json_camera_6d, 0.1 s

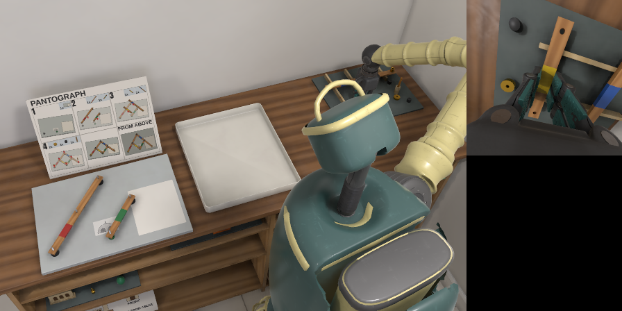R 522 -227 2061, -1 63 78, -33 -74 59, 21. Base. Camera 1497, 1 -63 -78
{"arm": {"position": [0.522, -0.227, 2.061], "rotation": [-0.943, 0.250, -0.219, -0.332, -0.736, 0.590], "gripper": 0.021}, "base": [0.000, 0.000, 0.000]}

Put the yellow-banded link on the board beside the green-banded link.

{"arm": {"position": [0.522, -0.235, 2.050], "rotation": [-0.943, 0.250, -0.218, -0.332, -0.736, 0.590], "gripper": 0.010}, "base": [0.000, 0.000, 0.000]}
